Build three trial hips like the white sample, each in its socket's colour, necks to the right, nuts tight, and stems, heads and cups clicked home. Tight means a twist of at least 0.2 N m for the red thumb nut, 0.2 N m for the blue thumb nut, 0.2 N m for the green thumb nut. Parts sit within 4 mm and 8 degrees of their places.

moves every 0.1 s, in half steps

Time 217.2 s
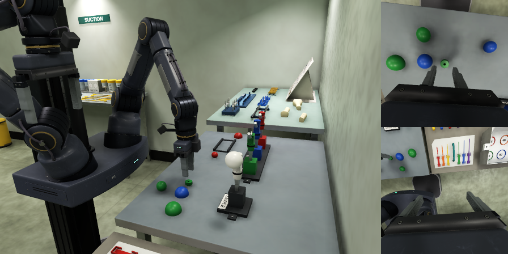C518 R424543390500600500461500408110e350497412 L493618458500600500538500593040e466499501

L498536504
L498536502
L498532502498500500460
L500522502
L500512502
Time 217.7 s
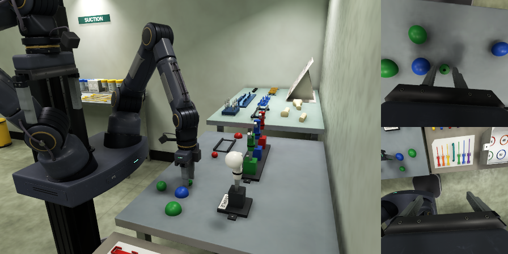C518 R424543390500600500461500408110e350497412 L492626458499600500538501592040e470504497

L500504502
hold
hold
L500486502
L502470502500496500500
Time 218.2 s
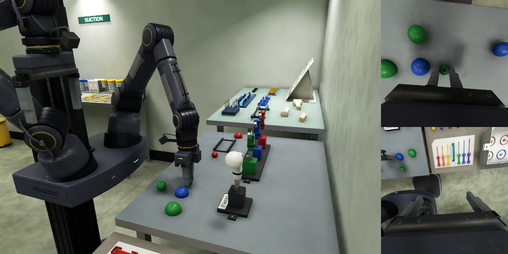C518 R424543390500600500461500408110e350497412 L493626458499600500538501592025e470503497

L514450505500476500500
L531436511500450500500
L549430514500424500500
L559430517500408500500
L563434519500400500500
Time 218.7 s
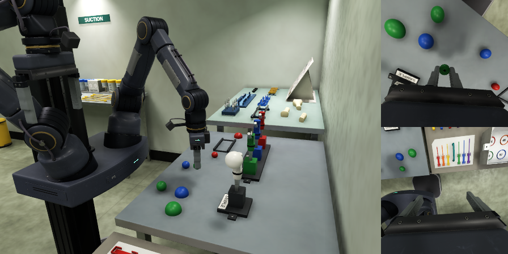C518 R424543390500600500461500408110e350497412 L503610460500600499486501599025e465497503

L565440519500400498500
L565442519500398498500
L563442519500400500500
L567442519500396500500
L567446519500398500500
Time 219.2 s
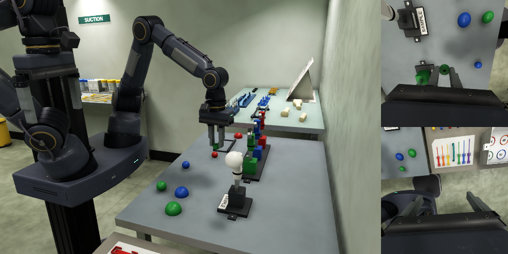C518 R424543390500600500461500408110e350497412 L520594465500600500411500546025e462497501

L565448519500398498500
L565448519500398498500
L563452519500398500500
L563458519500398500500
L564464521500400498500
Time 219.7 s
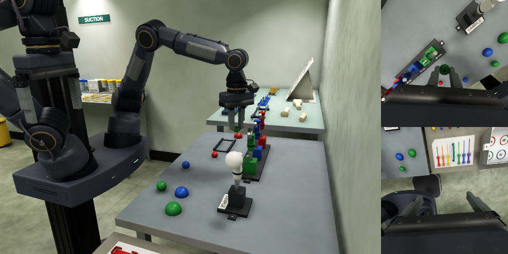C518 R424543390500600500461500408110e350497412 L538581470500600501411501454025e466502495

L559474519500408498500
L549490516500422500500
L537508511500440500500
L521520508500464498500
L508522505500484498500
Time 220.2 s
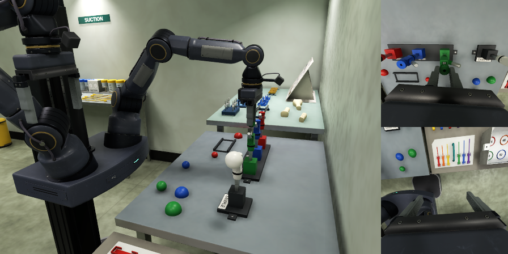C518 R424543390500600500461500408110e350497412 L550580473500600501456501410025e474510492

L500514504
hold
L500498502498500500500
L500498502
hold
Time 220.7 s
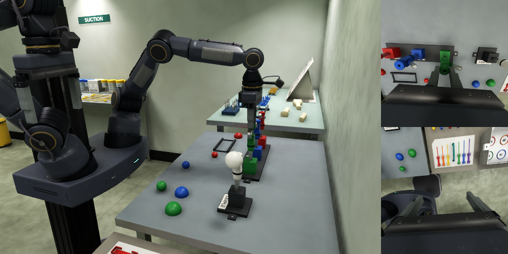C518 R424543390500600500461500408110e350497412 L550582473501600501458501409025e474511491

L498502502
L498506502
L498512502
L498514502
L498512502
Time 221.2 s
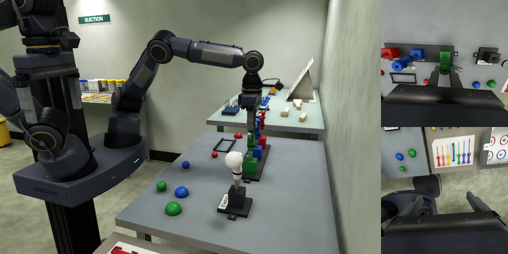C518 R424543390500600500461500408110e350497412 L550584473501600501458501409025e475511491

L498508502
L498504502
hold
hold
L500500502500548502500
L500500502500596502500
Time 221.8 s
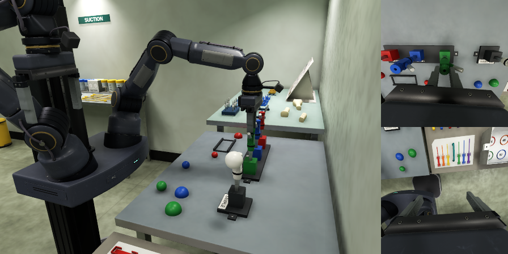C518 R424543390500600500461500408110e350497412 L550586473500600501446501416025e475511492

L498500502500616500500
L498500502500616500500
L498500502500616502500e510496521
L498500502500616502500
L498500502500618500500
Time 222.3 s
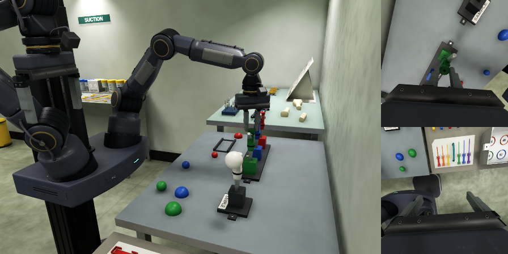C518 R424543390500600500461500408110e350497412 L550586473501600500400501507025e478509498

L498500502500616502500
L498500502502616502500
L496500502502614500500
L496500502502616502500
L496500502502616502500
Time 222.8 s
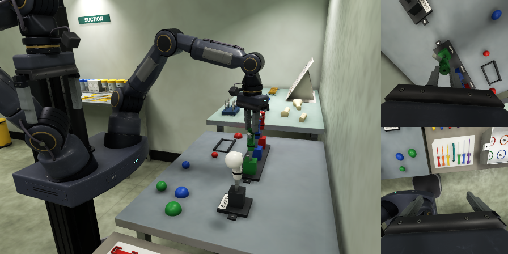C518 R424543390500600500461500408110e350497412 L550586473501600500459500591025e481508505

L496500502502618502500
L496500504502616502500
L496500504502614502500
L496500504502614502500
L496500504502618502500
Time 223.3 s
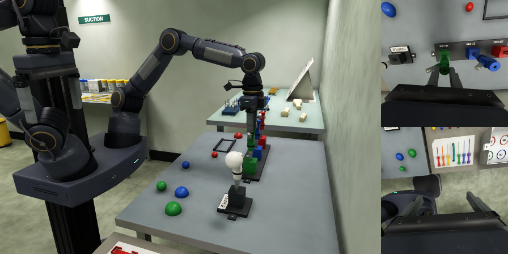C518 R424543390500600500461500408110e350497412 L550586473501600500561500579024e484508512

L498500504502616500500
L498500504502618500500
L498500504502614500500
L498500504502614500500
L498500504502616500500
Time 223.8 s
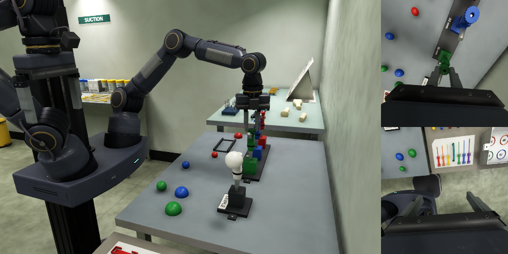C518 R424543390500600500461500408110e350497412 L550586473500600500599500483024e487510517

L498500504502614500500
L498500504500614500500e507506511
L498500504500618500500
L498500504502618500500
L498500504502618500500
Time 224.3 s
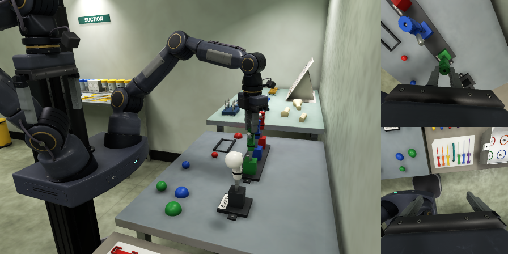C518 R424543390500600500461500408110e350497412 L550586473500600500532500405024e490512521

L500500504500616500500
L500498502500610500500
L498498502502604500500
L498498502502572500500e513514513
L500498502502530500500
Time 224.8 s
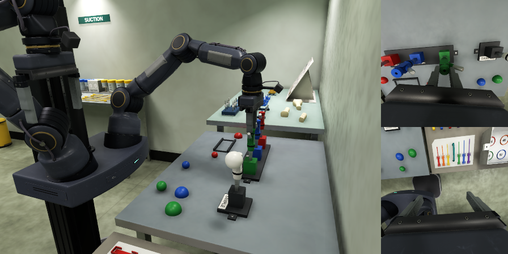C518 R424543390500600500461500408110e350497412 L550586473501600500444500417024e493515526

hold
hold
L498498502500500500510
L498498502500500500508
hold
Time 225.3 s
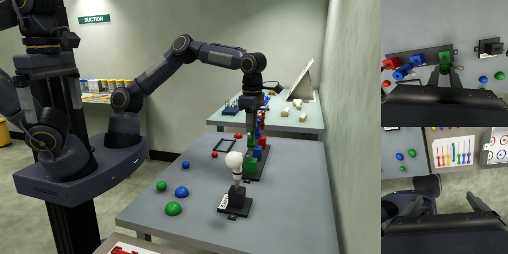C518 R424543390500600500461500408110e350497412 L550586473500600500441500419030e493515526

hold
L498498502500492500500
L498496502500466500500
L498492502500438500500
L500492502500410498500
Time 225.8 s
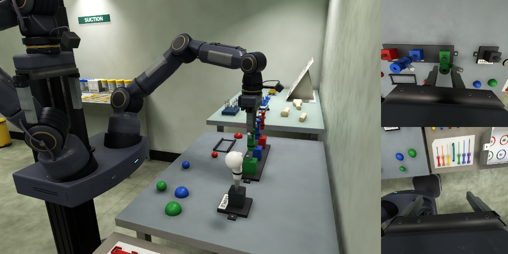C518 R424543390500600500461500408110e350497412 L550585473500600500462500407032e493514525

L500496502500392498500
L498498500500386500500
L498500502500382500500
L498500502500384500500
L498498502498382498500
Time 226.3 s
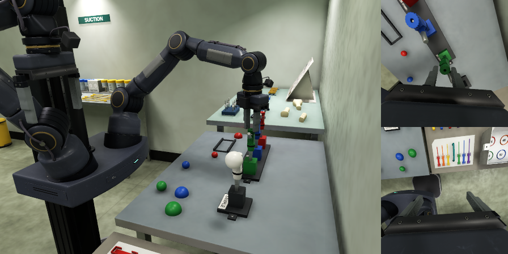C518 R424543390500600500461500408110e350497412 L550585473500600501561501421032e490512521

L500498502498384498500
L498498502500382500500
L498500502500382500500
L498498500500386500500
L500498502500384500500
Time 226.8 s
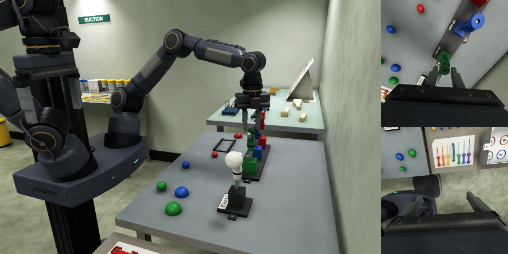C518 R424543390500600500461500408110e350497412 L550585473500600501599500517032e487509516

L500498502500386500500
L498498502500386498500
L498498502500384498500
L498498502498382500500
L500500502498384500500
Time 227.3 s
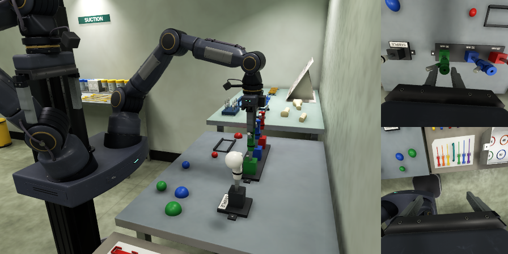C518 R424543390500600500461500408110e350497412 L550585473500600501533499595032e484508511

L500500502500382500500
L498498502500382498500
L498498502500382498500
L498498502500384500500
L498500502498386500500
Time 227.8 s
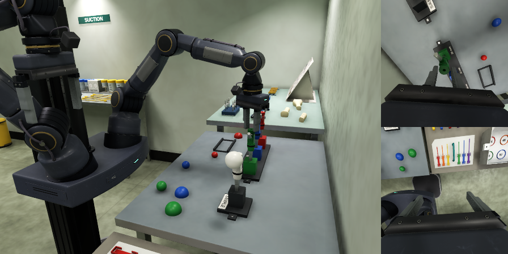C518 R424543390500600500461500408110e350497412 L550585473500600501432499574032e481508505

L500500502498382498500
L498498502500382498500
L498498502500386500500
L500498502498384500500
L500498502498384500500
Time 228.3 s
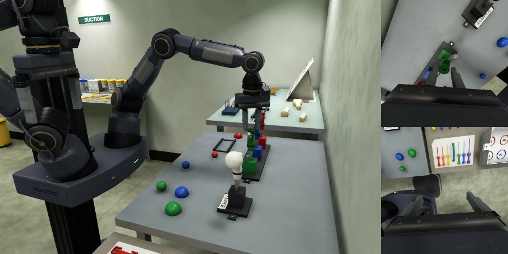C518 R424543390500600500461500408110e350497412 L550585473500600500404500473032e478509499

L498500502500386500500e489510467
L498500502500392500500
L498504502500408498500
L500506502500432498468e494512477
L500506502500466500500
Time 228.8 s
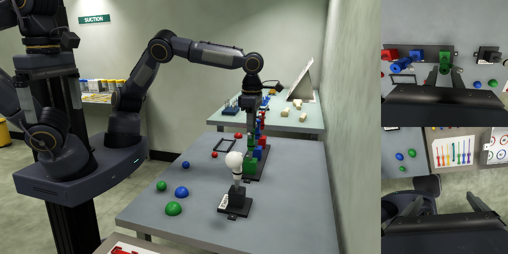C518 R424543390500600500461500408110e350497412 L550586473501600501460501408032e475511492

L498502502500490500500
hold
hold
hold
L500498502500516500500
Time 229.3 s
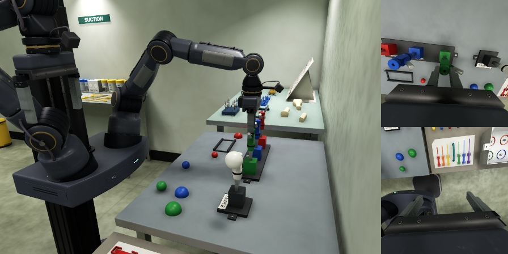C518 R424543390500600500461500408110e350497412 L550586473500600501464501407024e475512491

L500498502500558500500
L498498502500598500500
L498498502500616500500
L498498502500620500500
L498498502502618500500
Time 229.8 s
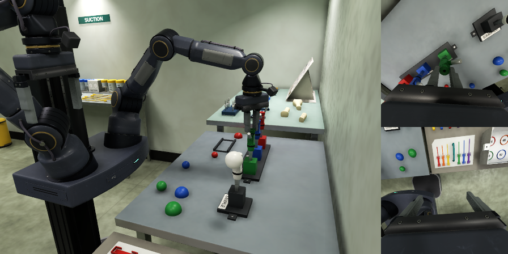C518 R424543390500600500461500408110e350497412 L550586473501600500407501464024e477509497

L498498502502616500500
L498498502500618502500
L498498502500618502500
L498498502500618502500
L496498502500620502500
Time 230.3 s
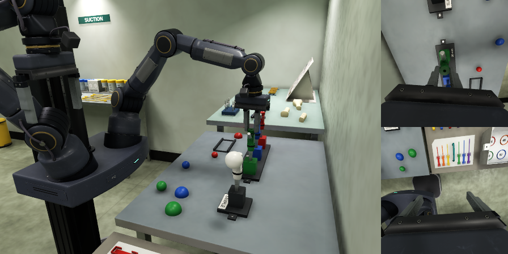C518 R424543390500600500461500408110e350497412 L550586473501600500424500565024e480508504

L496498502502618502500
L496498502502616502500
L496498502502618502500e511504515
L496498504502620502500
L496498504502618500500
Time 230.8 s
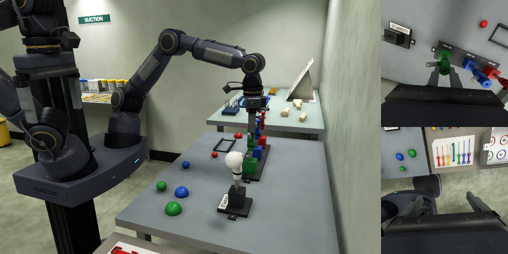C518 R424543390500600500461500408110e350497412 L550586473501600500523500597024e483508510

L496498504502618500500
L496498504502618500500
L498498504502616500500
L498498504502618500500
L498498504502616500500
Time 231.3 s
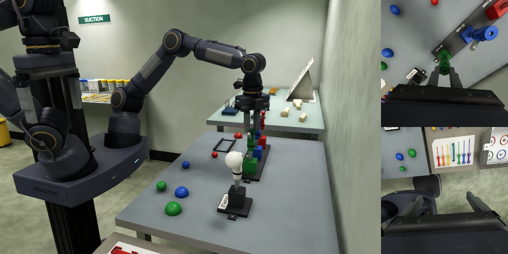C518 R424543390500600500461500408110e350497412 L550586473500600500597500525024e486509516

L498498504502620500500
L498496504502620500500
L498496504502618500500
L498496504502618500500
L498496504502618500500
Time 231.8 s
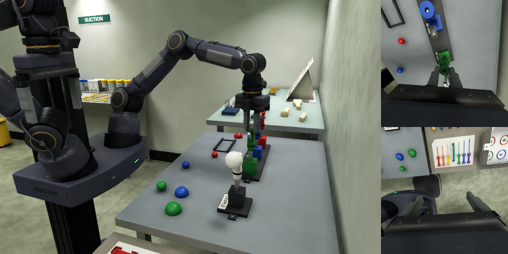C518 R424543390500600500461500408110e350497412 L550586473501600500567500425024e490511521

L498496504502620500500
L498496504502618502500
L498496504502618502500
L498496502502614500500
L500496502500600500500
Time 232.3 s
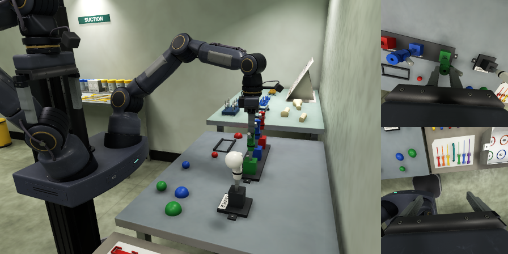C518 R424543390500600500461500408110e350497412 L550586473500600500466500406024e493514525

L500496502500564500500
L498496502500524500500
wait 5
L498494502
hold
hold
L498494502500500500510
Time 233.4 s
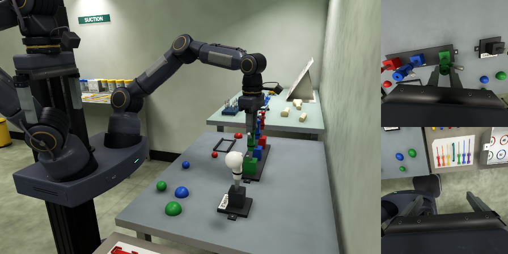C518 R424543390500600500461500408110e350497412 L550586473500600500440501420024e493515526

L498494502500500500508
hold
hold
hold
hold
L498498502500484500500
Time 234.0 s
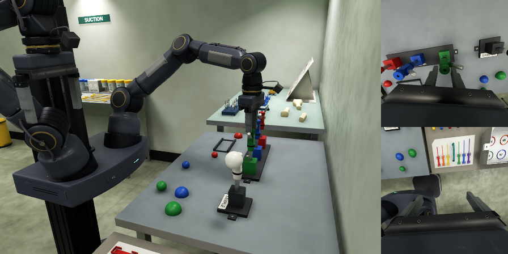C518 R424543390500600500461500408110e350497412 L550586473500600500440501420032e493515526

L498492502500458500500
L498488502500430500500
L498492502500404500500
L498498500500390498500
L498498500500382498500
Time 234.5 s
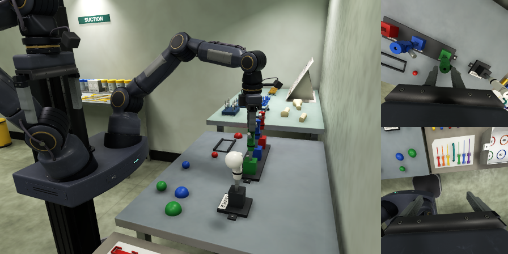C518 R424543390500600500461500408110e350497412 L550584473500600501495501400032e491513523

L498498502498382500500
L500498502498384500500
L500500502500386500500
L498500502500384500500
L498498502500382498500
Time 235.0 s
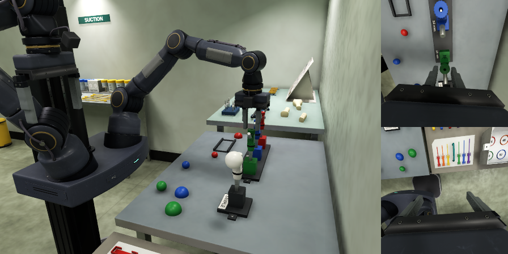C518 R424543390500600500461500408110e350497412 L550584473500600500591500458032e488510519

L498498502500382498500
L498498502500382500500
L498498502498384500500
L500498502500384500500
L498498502500384500500
